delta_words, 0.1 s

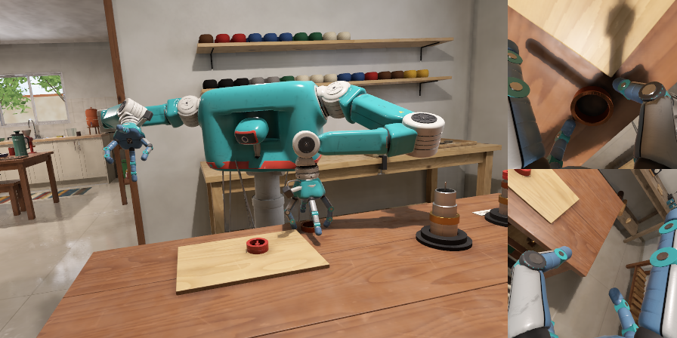R -350 103 838, 16 58 -80, -98 -1 -20, 69, tips 0 -42 123, 96 0 109, 0 41 123, -94 0 111. L 129 303 787, 1 100 -4, -100 1 -4, 70, tips 0 41 123, 96 0 108, 0 -42 123, -96 0 108. Base. Camera 319, -1 18 98, 100 7 0

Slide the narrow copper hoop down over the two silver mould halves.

R right 0 open 1t500501500i500500500m500500500r497500497 L right 0 close 2t500498500i500500500m500503500r500500500
